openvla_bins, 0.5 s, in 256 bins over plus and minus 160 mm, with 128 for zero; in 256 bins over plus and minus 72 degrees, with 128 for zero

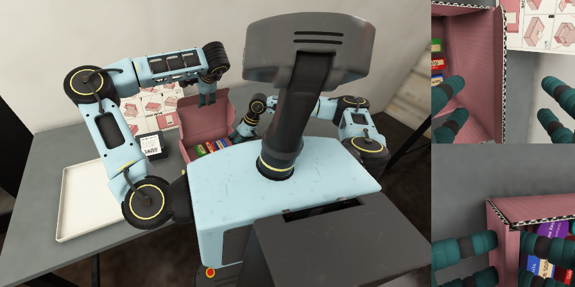R 107 17 921, -25 76 60, -88 8 -47, 6, tips 19 -10 108, 19 11 108, -19 11 108, -19 -11 108. L -56 -186 765, -25 17 95, -32 -94 9, 72, tips 19 44 131, 19 -44 131, -19 -44 131, -19 44 131. Base. Camera 701, 0 -71 -70

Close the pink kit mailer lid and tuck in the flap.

128 128 128 128 128 128 0 128 128 129 128 128 128 128 127 127 128 127 128 116 100 125 92 149 138 166 128 128 128 128 128 128 128 128 128 128 128 128 128 128 128
